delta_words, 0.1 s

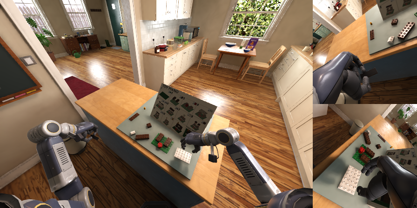R 186 590 280, 0 100 0, -86 0 51, 38, tips 15 20 124, 23 73 125, 6 73 125, -10 40 66, -22 39 60. L -365 537 326, -1 100 0, -28 -1 -96, 4, tips 17 -32 107, 18 -59 108, 6 -44 67, -10 -42 59, -22 -41 54. Base. Camera 1554, 0 66 75, 100 0 0

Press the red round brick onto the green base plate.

R left 1 tipaway 0 close 1t499501500i500500500m500500500r500500500l500500500 L left 1 tipaway 0 close 4t500499499i501504498m500500499r500500500l500500500 B482469454
